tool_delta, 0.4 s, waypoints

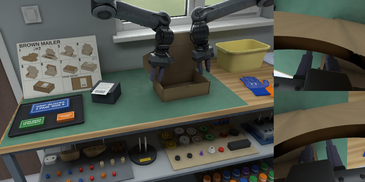R 324 479 1031, 20 98 6, 95 -20 23, 30. L 68 481 970, -20 98 -4, 95 21 23, 30. Base. Camera 1376, -3 49 87, 100 6 0

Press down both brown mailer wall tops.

R498497515500499500500 L498502515501500500500
